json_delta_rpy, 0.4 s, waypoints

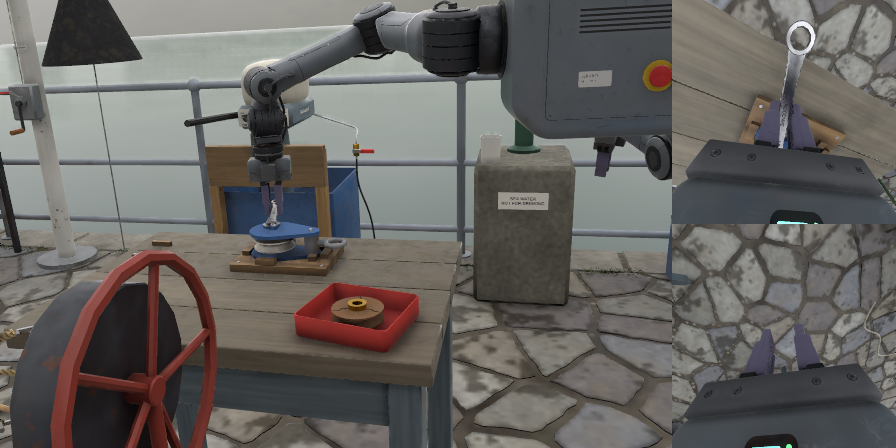R 635 -211 69, 21 2 -98, 88 -45 18, 30. L 285 636 87, -1 0 -100, 9 -100 0, 16. Base. Camera -1148 354 507, 95 9 -30, 8 -100 -6

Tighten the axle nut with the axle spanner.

{"right": {"position": {"x": 0.0, "y": 0.1, "z": 0.0}}, "left": {"position": {"x": -9.4, "y": -3.3, "z": 0.8}, "rotation": {"roll": 0.0, "pitch": 0.1, "yaw": 0.0}, "grip": 0.00}, "base": {"forward": -0.2, "left": -0.1, "turn_left": 0.0}}
